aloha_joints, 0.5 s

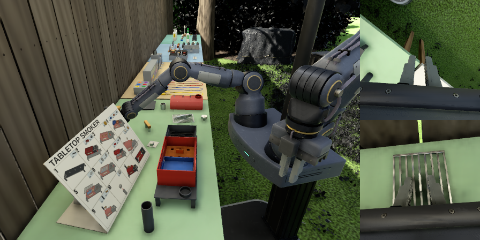R joints 4 75 -20 50 -31 12 -144, 774 -335 22, 64 -20 -74, -30 -95 0, 26. L joints 17 -13 -7 114 -21 71 2, 272 388 298, 0 0 -100, -34 94 0, 16. Torso joints 575. Base. Camera 618 729 675, -20 -85 -48, -97 23 -1
[0.302, -0.219, -0.117, 1.992, -0.366, 1.239, 0.027, 0.14, 0.072, 1.307, -0.348, 0.880, -0.537, 0.213, -2.507, 0.24, 0.575, 0.000, 0.000, 0.000]

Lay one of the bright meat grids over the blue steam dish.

[0.302, -0.219, -0.117, 1.992, -0.366, 1.239, 0.027, 0.14, 0.073, 1.307, -0.346, 0.880, -0.537, 0.214, -2.508, 0.00, 0.574, 0.000, 0.000, 0.000]
